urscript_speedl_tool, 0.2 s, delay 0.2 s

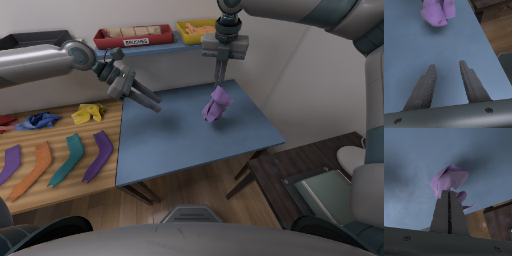R 102 293 446, 3 99 10, 97 -1 -23, 2. L -140 352 398, 66 75 6, 9 0 -100, 44. Base. Head 0 52. Camera 571, 0 79 62, 100 0 0

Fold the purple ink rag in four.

speedl(in_tool([0.009, 0.001, -0.085, 0.00, 0.00, 0.00]), a=5) # right
rq_move(255) # right
speedl(in_tool([0.060, 0.000, -0.067, 0.00, 0.00, 0.00]), a=5) # left
rq_move(166) # left
set_base([0.000, 0.000, 0.00])
set_head([0.00, 0.00])
